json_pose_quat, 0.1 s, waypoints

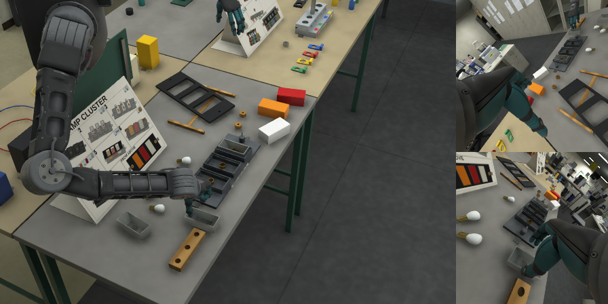R 334 -307 79, 0 0 -100, 45 89 0, 61, tips 15 9 125, 24 85 126, 6 85 126, -10 41 66. L 465 399 297, 0 0 -100, -53 85 0, 96, tips 15 12 123, 21 -106 124, 4 -106 125, -13 -107 122. Base. Camera 381 -1402 1280, 3 74 -67, 100 -5 0
{"right": {"position": [0.334, -0.307, 0.079], "rotation": [0.002, -0.230, -0.973, -0.001], "gripper": 0.061, "thumb": [0.015, 0.009, 0.125], "index": [0.024, 0.085, 0.126], "middle": [0.006, 0.085, 0.126], "ring": [-0.010, 0.041, 0.066]}, "left": {"position": [0.465, 0.399, 0.297], "rotation": [0.000, -0.276, 0.961, 0.001], "gripper": 0.096, "thumb": [0.015, 0.012, 0.123], "index": [0.021, -0.106, 0.124], "middle": [0.004, -0.106, 0.125], "ring": [-0.013, -0.107, 0.122]}, "base": [0.000, 0.000, 0.000]}

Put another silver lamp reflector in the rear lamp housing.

{"right": {"position": [0.336, -0.307, 0.031], "gripper": 0.060, "index": [0.024, 0.086, 0.126], "middle": [0.006, 0.084, 0.126], "ring": [-0.010, 0.041, 0.065]}, "left": {"position": [0.465, 0.400, 0.297]}}
